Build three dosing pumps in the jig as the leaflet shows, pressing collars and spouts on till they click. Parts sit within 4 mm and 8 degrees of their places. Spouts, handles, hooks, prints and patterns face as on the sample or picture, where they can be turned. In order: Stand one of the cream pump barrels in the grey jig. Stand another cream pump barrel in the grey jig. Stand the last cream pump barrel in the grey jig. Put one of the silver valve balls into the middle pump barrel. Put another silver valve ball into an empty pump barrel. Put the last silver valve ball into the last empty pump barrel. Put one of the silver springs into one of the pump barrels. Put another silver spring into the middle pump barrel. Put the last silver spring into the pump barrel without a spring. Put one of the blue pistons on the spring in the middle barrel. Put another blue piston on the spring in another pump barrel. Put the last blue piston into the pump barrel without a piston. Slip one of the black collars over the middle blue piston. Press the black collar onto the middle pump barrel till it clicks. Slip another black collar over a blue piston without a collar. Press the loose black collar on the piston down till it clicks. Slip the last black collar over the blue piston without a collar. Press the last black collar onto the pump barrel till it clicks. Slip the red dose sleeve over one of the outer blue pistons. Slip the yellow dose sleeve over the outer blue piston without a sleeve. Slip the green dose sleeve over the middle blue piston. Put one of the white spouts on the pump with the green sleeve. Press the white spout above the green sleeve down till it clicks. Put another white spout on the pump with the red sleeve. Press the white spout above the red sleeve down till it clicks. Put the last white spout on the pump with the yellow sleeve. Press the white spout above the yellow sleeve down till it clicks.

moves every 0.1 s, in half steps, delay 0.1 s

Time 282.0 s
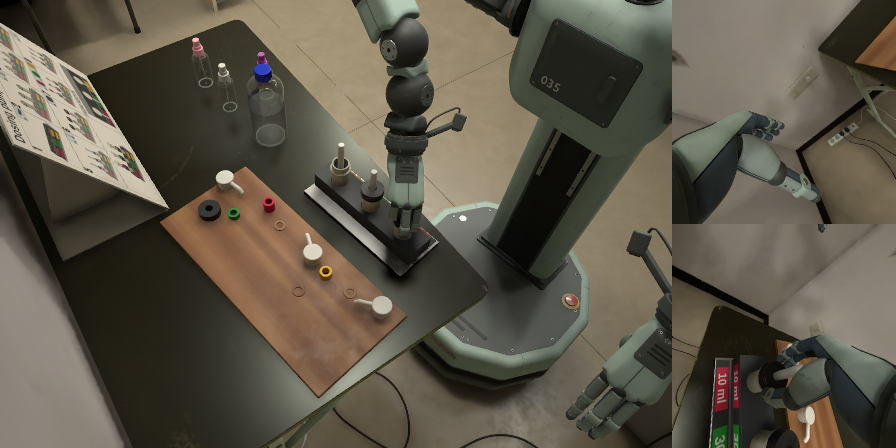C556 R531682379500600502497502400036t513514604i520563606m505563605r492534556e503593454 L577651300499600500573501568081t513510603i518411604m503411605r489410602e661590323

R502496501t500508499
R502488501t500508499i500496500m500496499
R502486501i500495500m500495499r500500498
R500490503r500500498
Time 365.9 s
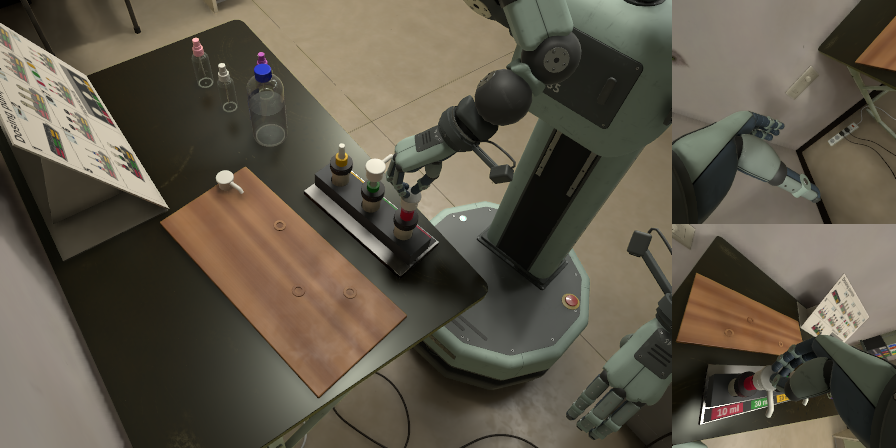C556 R532665379501600502400501499007t512530603i520550605m505550605r492534555e544570422 L577651300499600500573501568081t513510603i518411604m503411605r489410602e661590323

R503512502
R503518505t500497501i500502501
R503522505
R505528504t501496502i500503501m501501501
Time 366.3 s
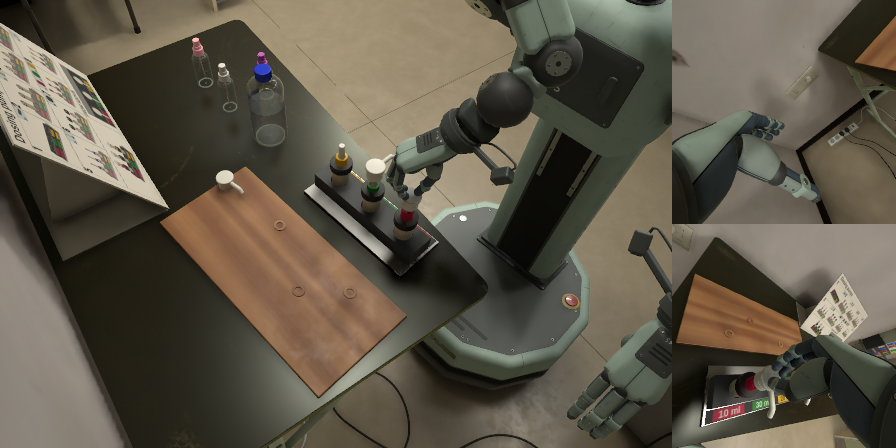C556 R532666379500600501400500500007t512530604i520549605m505550605r492534555e544570421 L577651300499600500573501568081t513510603i518411604m503411605r489410602e661590323

R505530504
R505532507i500504501
Rt501495502
Rt501494502m500502502
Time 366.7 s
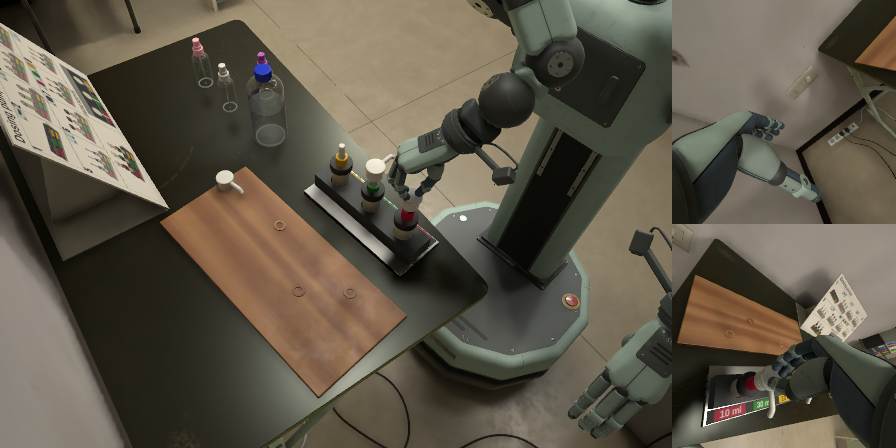C556 R532666379500600500400500500007t512530604i520550605m506550605r492534555e544571421 L578651300499600500573501568081t513510603i518411604m503411605r489410602e661590323

Rt501493502i501504502
hold
R502530504t501492502
R500522503i501505502
R498512503t501492502i501506502m500503502
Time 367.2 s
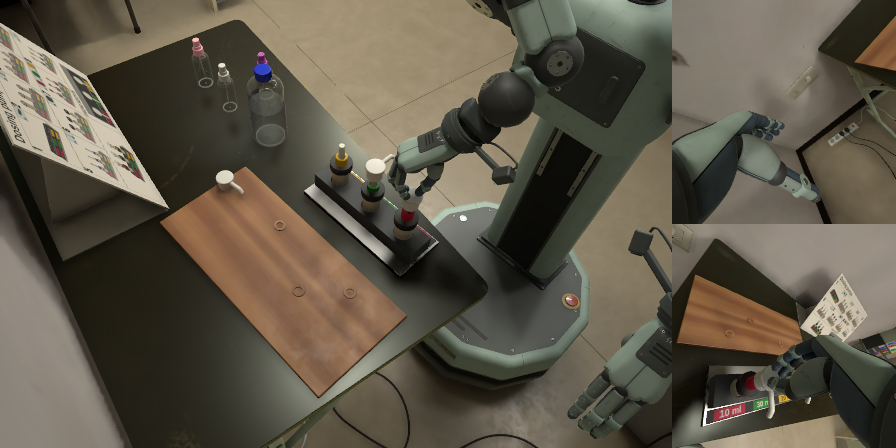C556 R532666379500600500400500500007t512530604i520549605m505550605r492534555e544571421 L577651300499600500573501568081t513510603i518411604m503411605r489410602e661590323

R498502503t501491501
R499494504i501507501m500504502
Rm500503501
R502496504t500503499i500500499
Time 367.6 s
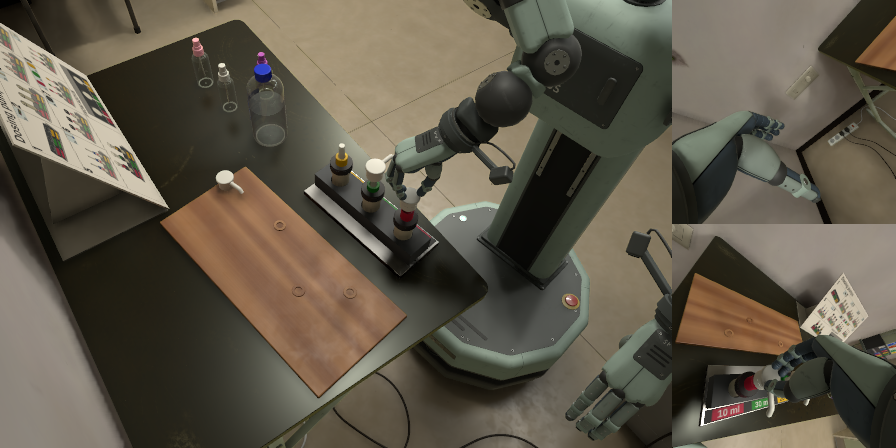C556 R531665379501600502400501500019t513522605i520554607m505553607r492534555e544570422 L577651300499600500573501568081t513510603i518411604m503411605r489410602e661590323

Rt499506499i500497499m500499499
Ri499496499m500498498
Rt499500500i499500500m500501499
Rt500495500i500505500m500505499
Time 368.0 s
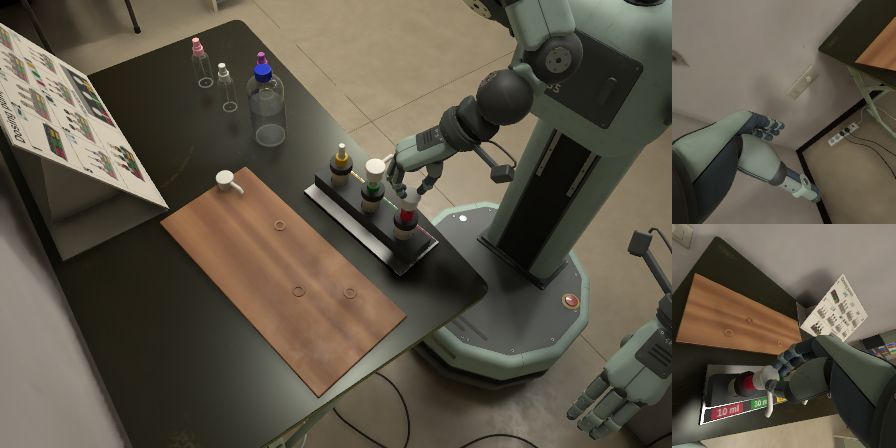C556 R532665379501600502400501499013t512527605i520552605m505552605r492534555e544570422 L577651300499600500573501568081t513510603i518411604m503411605r489410602e661590323

Rt500491500i500509500m500509500
Rt500489500i500510500m500510500
Rt500490500i500509500m500509500
hold
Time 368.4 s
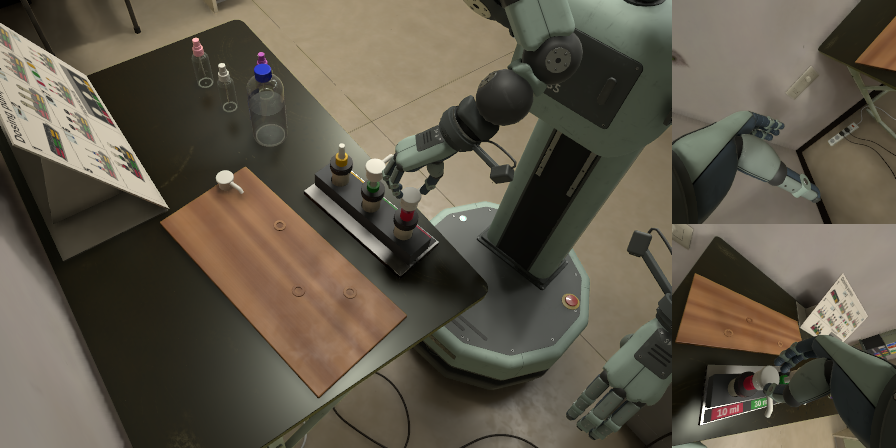C556 R532665379501600502400501500032t512517605i520562606m505562605r492534555e544570422 L577651300499600500573501568081t513510603i518411604m503411605r489410602e661590323

hold
hold
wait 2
R500500503
R500510503500500503500
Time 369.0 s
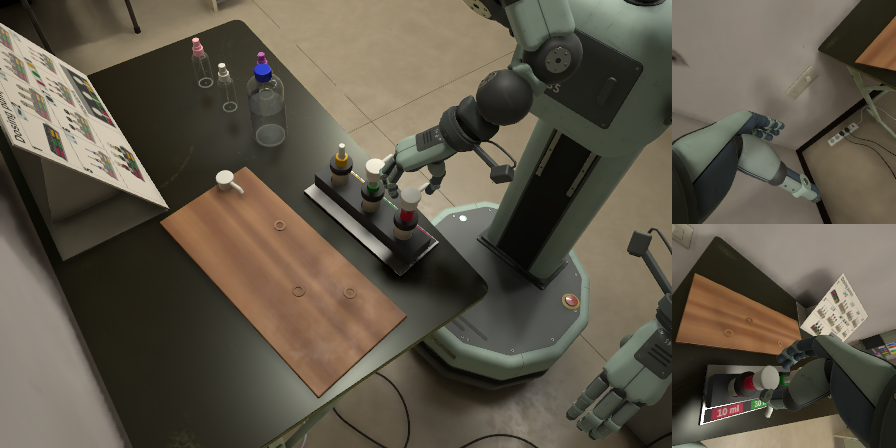C556 R532665379501600502400501500041t512512605i520566606m505566605r492534555e544570422 L577651300499600500573501568081t513510603i518411604m503411605r489410602e661590323

R500520503501500506500
R500522503
R500520503
R500514503499500502500
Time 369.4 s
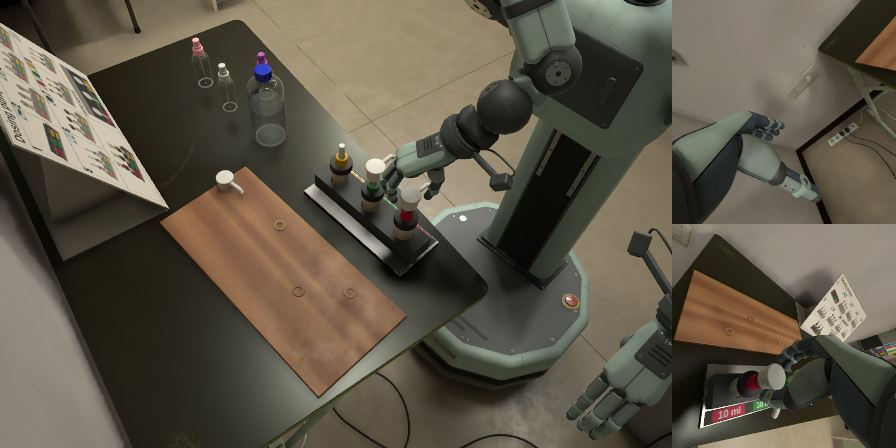C556 R532669379499600502400499500041t512512605i520566606m505566605r492534555e545572419 L577651300499600500573501568081t513510603i518411604m503411605r489410602e661590323

hold
hold
hold
Rt500505500i500496500m500497500
Rt500508500i500492500m500493500
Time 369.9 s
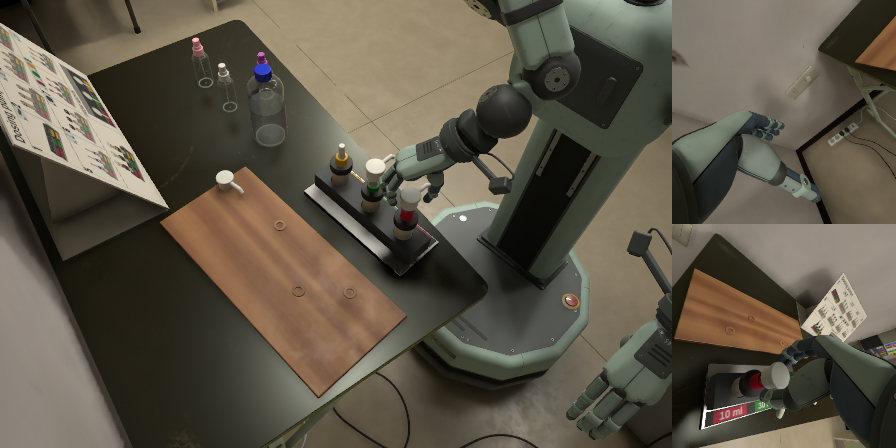C556 R532670379498600502400498500039t512513605i520565606m505565605r492534555e546572418 L577651300499600500573501568081t513510603i518411604m503411605r489410602e661590323

Rt500511500i500490500m500490500
Rt500505500i500494500m500495500
Rt500505500i500495500m500495500
Rt501503499i500497499m500499499
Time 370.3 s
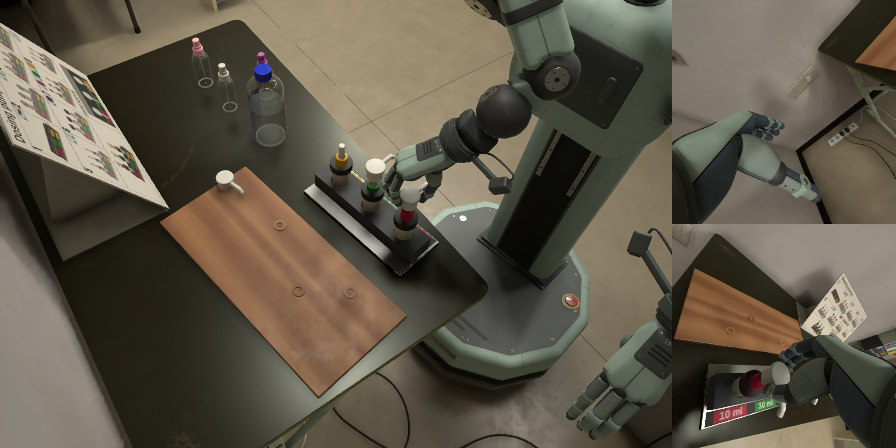C556 R532670379498600502400498500025t512520605i520557606m505558605r492534555e546572418 L577651300499600500573501568081t513510603i518411604m503411605r489410602e661590323

Rt501508498i499496499m500498499r500500499
Rt501510498i499496499m500497499r500500497
R499494504t501510498i499495499m500496499
R499486504t501509498i499494499
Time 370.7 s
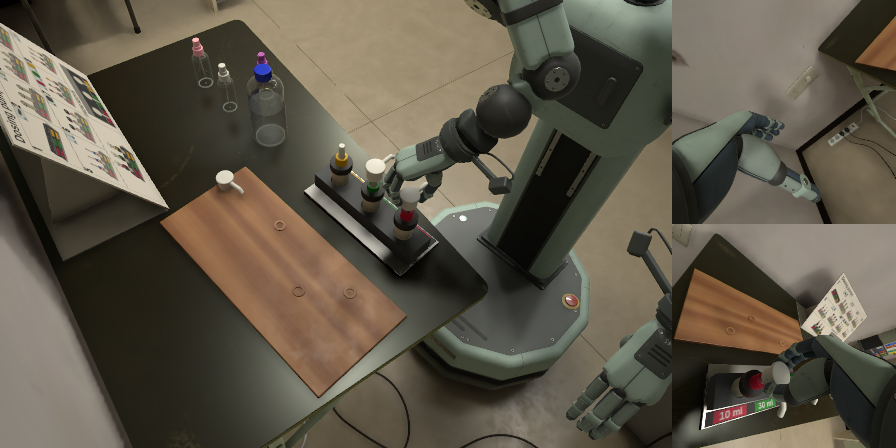C556 R532669379498600502400498500022t512522605i520557606m506557605r492534553e546572418 L577651300499600500573501568081t513510603i518411604m503411605r489410602e661590323

R500480503t501508498r500500498
R500478503r500500498
R500478503
R500480503r500500498
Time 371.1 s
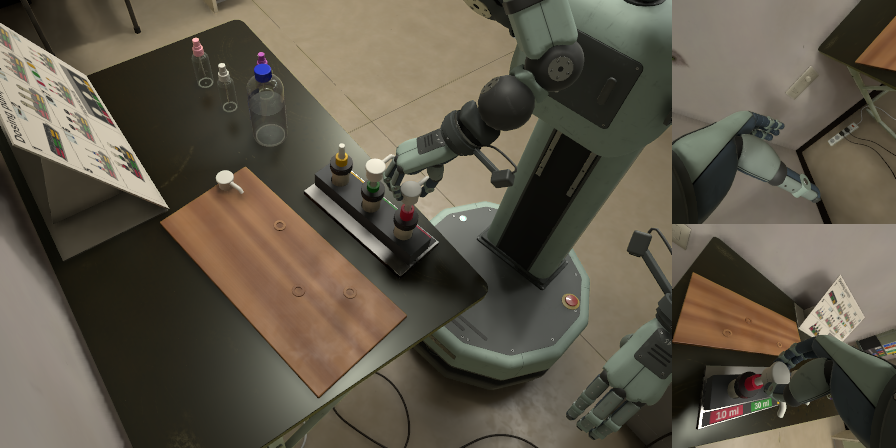C556 R532666380498600502400498500022t512522604i520557606m506557605r492534551e546570420 L577651300499600500573501568081t513510603i518411604m503411605r489410602e661590323

R500486503
R500492503
Rr500501498
hold
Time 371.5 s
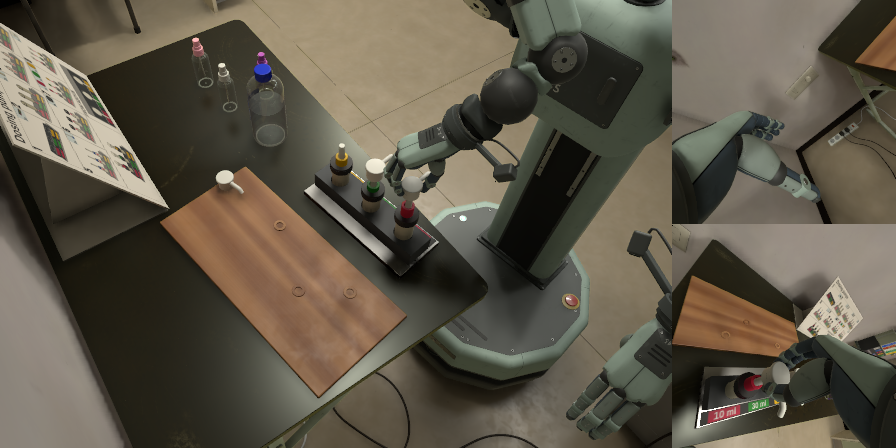C556 R532663380498600502400498500022t512522604i520556606m506557605r492534549e546569422 L577651300499600500573501568081t513510603i518411604m503411605r489410602e661590323

hold
R500508503
R500516503r500501499
R500522503
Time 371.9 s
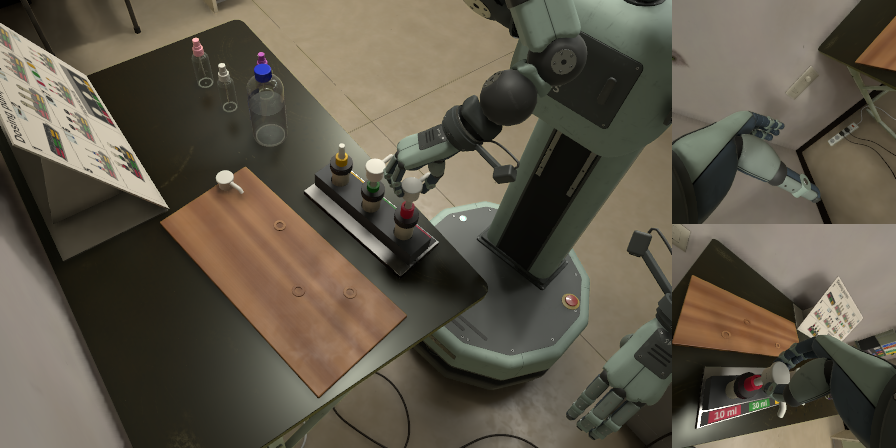C556 R532665380498600502400498500022t512522604i520556606m506557605r492535547e546570421 L577651300499600500573501568081t513510603i518411604m503411605r489410602e661590323

R500524503
R500520503
R500516503
hold
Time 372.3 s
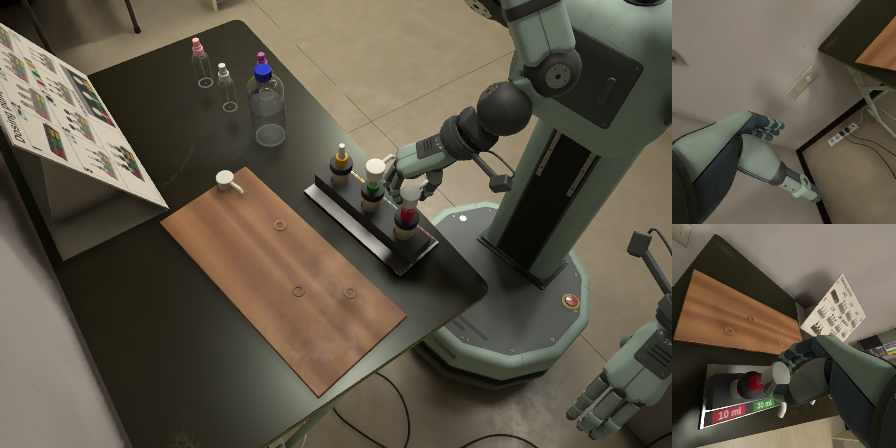C556 R532669380498600502400498500022t512522604i520556606m506557605r492536547e546572419 L577651300499600500573501568081t513510603i518411604m503411605r489410602e661590323

hold
hold
hold
Rt500504499i500497499m500498499
Rt499500500i500499500m500499500
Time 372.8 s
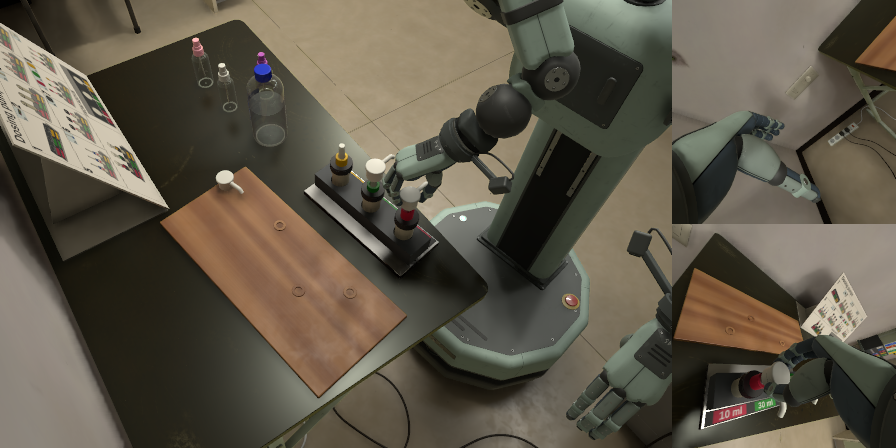C556 R532670380498600502400498500023t512521604i520556606m506557605r492536547e546572418 L577651300499600500573501568081t513510603i518411604m503411605r489410602e661590323

Rt500499500i500501500m500501500
hold
Rt501500500i500502500m500502500
Rt500499500m500502500
Rt500495500i500505500m500505500
Rt500492500i500509500m500508500r500499504
